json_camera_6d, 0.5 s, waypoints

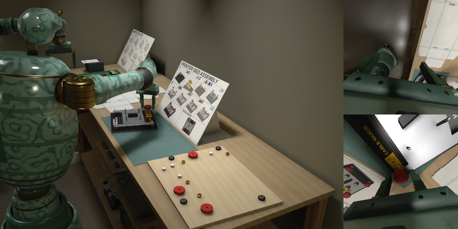R -125 -43 1744, -1 91 41, -98 -10 19, 49. L -565 -249 1720, -1 91 41, 94 -13 31, 110. Base. Camera 720, 1 -91 -41
{"right": {"position": [-0.125, -0.043, 1.744], "rotation": [-0.216, 0.399, -0.891, -0.976, -0.098, 0.192], "gripper": 0.049}, "left": {"position": [-0.565, -0.249, 1.720], "rotation": [-0.339, -0.389, 0.857, 0.941, -0.130, 0.313], "gripper": 0.110}, "base": [0.000, 0.000, 0.000]}

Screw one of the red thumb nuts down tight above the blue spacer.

{"right": {"position": [-0.125, -0.043, 1.744], "rotation": [0.790, 0.263, -0.555, -0.613, 0.322, -0.721], "gripper": 0.049}, "left": {"position": [-0.565, -0.249, 1.720], "rotation": [-0.339, -0.390, 0.856, 0.941, -0.130, 0.313], "gripper": 0.110}, "base": [0.000, 0.000, 0.000]}
